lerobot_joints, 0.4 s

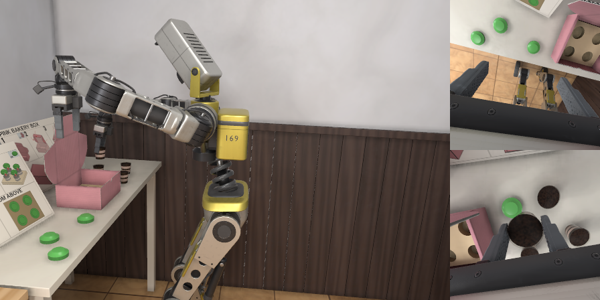R joints 82 50 -81 85 78 -83 35, 547 -293 153, 21 0 -98, 0 -100 0, 50. L joints 118 38 -98 87 -68 101 -130, 466 188 336, 0 0 -100, 0 -100 0, 110. Torso joints 417. Base. Camera -85 1388 602, 3 -97 -24, -100 -4 4
{"right_j1.pos": 82.3, "right_j2.pos": 50.0, "right_j3.pos": -81.0, "right_j4.pos": 84.8, "right_j5.pos": 77.8, "right_j6.pos": -82.8, "right_j7.pos": 34.7, "right_grip.pos": 46, "left_j1.pos": 118.1, "left_j2.pos": 38.1, "left_j3.pos": -97.8, "left_j4.pos": 87.1, "left_j5.pos": -68.4, "left_j6.pos": 100.7, "left_j7.pos": -130.5, "left_grip.pos": 100, "t1.pos": 416.6, "forward.pos": 0.0, "left.pos": 0.0, "turn_left.pos": 0.0}

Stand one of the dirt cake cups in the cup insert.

{"right_j1.pos": 83.6, "right_j2.pos": 38.5, "right_j3.pos": -82.7, "right_j4.pos": 86.3, "right_j5.pos": 75.8, "right_j6.pos": -85.0, "right_j7.pos": 48.5, "right_grip.pos": 37, "left_j1.pos": 118.4, "left_j2.pos": 38.0, "left_j3.pos": -97.7, "left_j4.pos": 86.7, "left_j5.pos": -68.3, "left_j6.pos": 101.1, "left_j7.pos": -130.6, "left_grip.pos": 100, "t1.pos": 413.0, "forward.pos": 0.0, "left.pos": 0.0, "turn_left.pos": 0.0}
